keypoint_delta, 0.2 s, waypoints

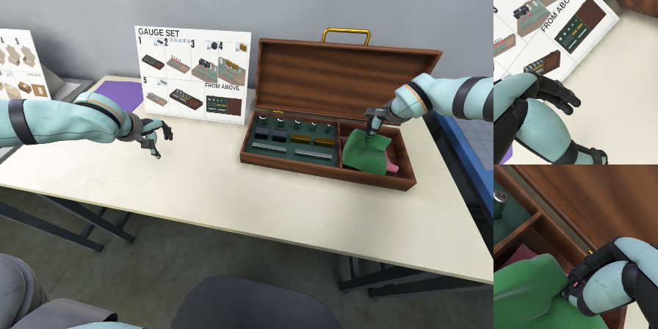R 371 445 439, -3 99 -13, 27 13 95, 0, tips 13 36 102, 16 48 105, 2 46 104. L -245 402 369, 0 100 0, -20 0 -98, 56, tips 13 -5 104, 18 -74 105, 3 -74 105. Base. Head 11 46. Camera 515, -2 80 60, 100 3 0

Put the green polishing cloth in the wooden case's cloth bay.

R500502503500500499500500499t503524487i500480490m502492496 L500500500499500495501500504t500500500i500500500m500500500 B500500500
